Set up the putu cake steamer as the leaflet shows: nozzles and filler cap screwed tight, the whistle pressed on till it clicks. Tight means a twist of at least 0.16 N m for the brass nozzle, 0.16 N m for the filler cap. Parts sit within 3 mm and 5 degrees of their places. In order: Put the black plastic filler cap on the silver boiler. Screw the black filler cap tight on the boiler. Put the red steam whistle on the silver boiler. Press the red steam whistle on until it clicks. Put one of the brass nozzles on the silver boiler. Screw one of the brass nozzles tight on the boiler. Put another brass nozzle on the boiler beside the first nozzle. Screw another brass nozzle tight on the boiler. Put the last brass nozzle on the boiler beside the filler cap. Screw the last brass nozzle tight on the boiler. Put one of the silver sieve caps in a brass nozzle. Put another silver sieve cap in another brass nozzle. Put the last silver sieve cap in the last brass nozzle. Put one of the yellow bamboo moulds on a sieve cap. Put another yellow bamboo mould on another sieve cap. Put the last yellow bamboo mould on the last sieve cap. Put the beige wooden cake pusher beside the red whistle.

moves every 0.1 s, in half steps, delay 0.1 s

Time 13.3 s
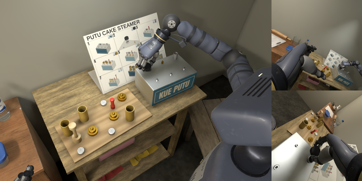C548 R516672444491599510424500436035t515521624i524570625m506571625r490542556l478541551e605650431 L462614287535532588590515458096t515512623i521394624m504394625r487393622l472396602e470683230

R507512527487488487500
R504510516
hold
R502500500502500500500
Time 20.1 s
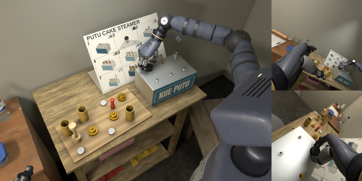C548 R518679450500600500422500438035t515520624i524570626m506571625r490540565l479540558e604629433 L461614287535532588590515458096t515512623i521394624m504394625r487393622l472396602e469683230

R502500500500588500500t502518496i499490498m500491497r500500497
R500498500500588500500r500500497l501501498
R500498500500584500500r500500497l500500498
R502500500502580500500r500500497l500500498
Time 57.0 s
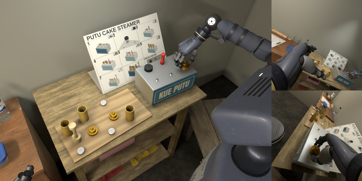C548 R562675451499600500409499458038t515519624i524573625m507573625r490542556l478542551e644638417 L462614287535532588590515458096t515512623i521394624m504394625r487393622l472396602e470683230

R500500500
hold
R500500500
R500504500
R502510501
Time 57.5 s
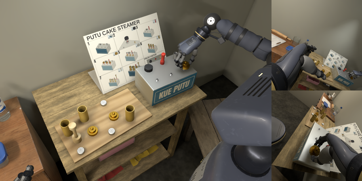C548 R562675451500600500410500457038t515519624i524573625m507573625r490542556l478542551e644637417 L462614287535532588590515458096t515512623i521394624m504394625r487393622l472396602e470683230

R502510501
R500510500
R500508500
R500508500
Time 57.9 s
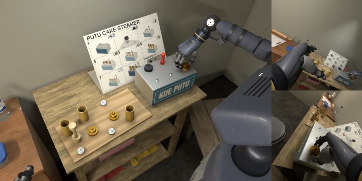C548 R563677451500600500410500457038t515519624i524573625m507573625r490542556l478542551e644638417 L462614287535532588590515458096t515512623i521394624m504394625r487393622l472396602e470683230

R500508500
R500508498
hold
R500502500
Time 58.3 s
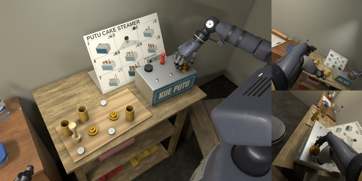C548 R563679451500600500410500457038t515519625i524573625m506573625r490542556l478542551e644638417 L462614287535532588590515458096t515512623i521394624m504394625r487393622l472396602e470683230

hold
hold
R500502500500522500500
R500504500502550500500
R502504500502574500500e538538462
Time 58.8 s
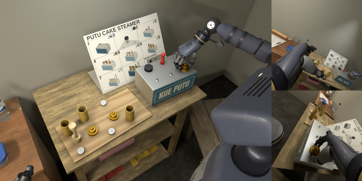C548 R563679451500600500405500468038t515519625i524573625m507573625r490542556l478542551e645639416 L462614287535532588590515458096t515512623i521394624m504394625r487393622l472396602e470683230

R500502500500590500500
R500504500498598500500
R500502500500598500500e523516474
R500502500500596500500
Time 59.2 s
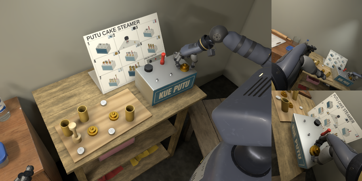C548 R563679451501600500406501534038t514519624i524573625m507573625r490542556l478542551e653645408 L462614287535532588590515458096t515512623i521394624m504394625r487393622l472396602e470683230

R500502500500596500500t504518496m499491498r500501500
R500502498500598500500e482484521
R500502500502600500500
R500502500502602500500
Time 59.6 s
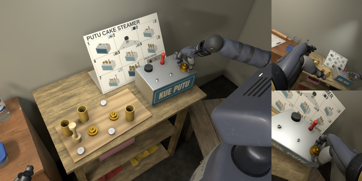C548 R563679451500600499453501588038t515520624i524573625m506573625r490543556l478542551e653644408 L462614287535532588590515458096t515512623i521394624m504394625r487393622l472396602e470683230

R500502498500602500500
R498502499500602500500
R498502500500600498500
R500502500500600498500
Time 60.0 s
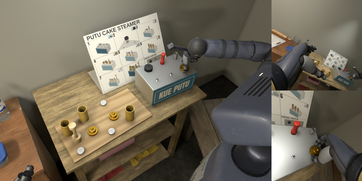C548 R563679451499600500527500596038t515520624i524573625m506573625r490543556l478542551e640634420 L462614287535532588590516458096t515512623i521394624m504394625r487393622l472396602e470683231

R500502500500602498500e415460539
R498502500500602498500e421456530
R498502500500598498500t501515497i499492499m500493498e429450519
R500500500500570500500t500506499i500497500m500497499e453462509
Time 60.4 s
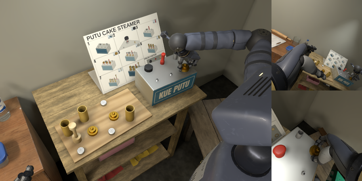C548 R563679451500600500586500552038t516520624i524573625m506573625r490543556l478542551e621624429 L462614287535532588590515458096t515512623i521394624m504394625r487393622l472396602e470683231

R500500500500532500500t500499500i500501500m500501500
R500500500500510500500t500498500i500502500m500502500
Rt501497500i500503500m500503500
R500500500500482500500t501497500i500503500
